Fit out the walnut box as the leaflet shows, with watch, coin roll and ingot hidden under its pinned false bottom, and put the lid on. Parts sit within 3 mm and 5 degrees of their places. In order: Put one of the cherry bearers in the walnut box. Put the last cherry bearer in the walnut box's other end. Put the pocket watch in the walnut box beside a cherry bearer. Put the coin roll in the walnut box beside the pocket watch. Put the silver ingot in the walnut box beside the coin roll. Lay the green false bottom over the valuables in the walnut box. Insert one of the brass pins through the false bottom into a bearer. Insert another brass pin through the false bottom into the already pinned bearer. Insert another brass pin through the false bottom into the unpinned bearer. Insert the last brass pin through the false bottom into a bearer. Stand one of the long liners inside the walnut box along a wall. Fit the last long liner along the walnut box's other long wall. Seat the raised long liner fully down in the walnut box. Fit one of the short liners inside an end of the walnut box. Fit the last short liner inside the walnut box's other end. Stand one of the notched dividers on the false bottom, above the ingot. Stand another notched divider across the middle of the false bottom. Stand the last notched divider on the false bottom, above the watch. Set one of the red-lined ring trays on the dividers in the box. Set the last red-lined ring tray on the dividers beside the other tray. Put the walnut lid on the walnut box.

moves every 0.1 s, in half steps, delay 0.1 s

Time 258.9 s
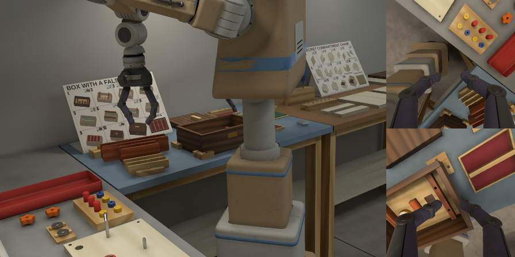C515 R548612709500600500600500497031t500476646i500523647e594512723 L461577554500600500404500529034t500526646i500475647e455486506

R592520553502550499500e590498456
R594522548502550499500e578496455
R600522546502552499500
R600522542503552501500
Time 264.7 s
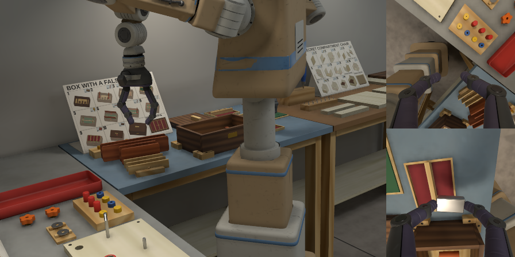C515 R571617713500600501548500412044t500469646i500530646e615516710 L461577554500600500404500529034t500526646i500475647e454486506

R410468452498494501500e388478571
R413470448498494501500e377488559
R413472448498494501500
R411474449498494501500
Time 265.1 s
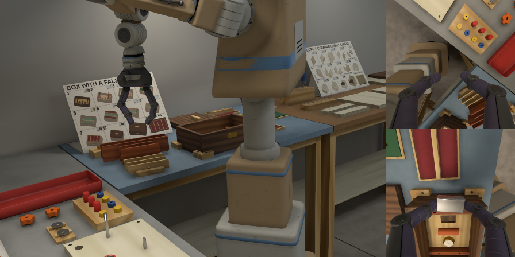C515 R548610702500600501552501415044t500469646i500530646e584513727 L461577554500600500404500529034t500526646i500475647e454486506

R419496454500494500500
R432532461500496500500
R451562470
R479580487498498501500e443534489
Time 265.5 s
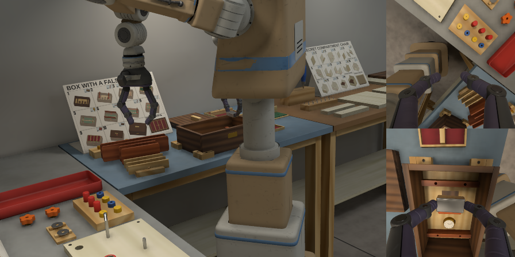C515 R531614693500600501555500417044t500469646i500530646e558517728 L461577554500600500404500529034t500526646i500475647e454485506

R496576498
R503556501
R504526500
R503508501
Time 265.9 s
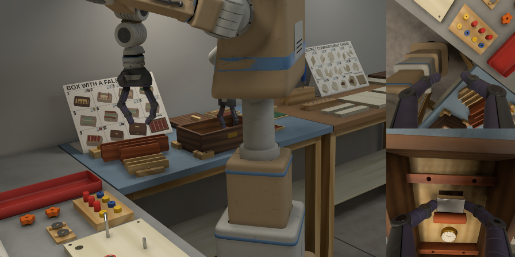C515 R530629692500600500556500417044t500469646i500530646e553523727 L461577554500600500404500529034t500526646i500475647e454485506

hold
hold
hold
R502500499500496500500
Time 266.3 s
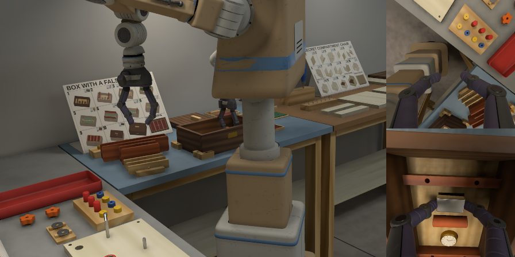C515 R530630692500600500556500417044t500469646i500530646e553523727 L461577554500600500404500529034t500526646i500475647e454485506

R503504498500494500500
R503506498e501510497
R501504497e505514497
R501504497
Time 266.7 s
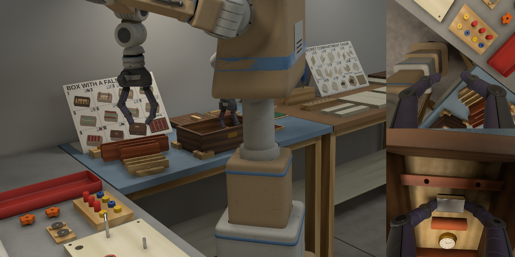C515 R530632692500600500558500419044t500469646i500530646e554525726 L461577554500600500404500529034t500526646i500475647e454485506

R502504499
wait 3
Rt500511497i500484496
Rt500499500i500499500
Rt500498500i500502500
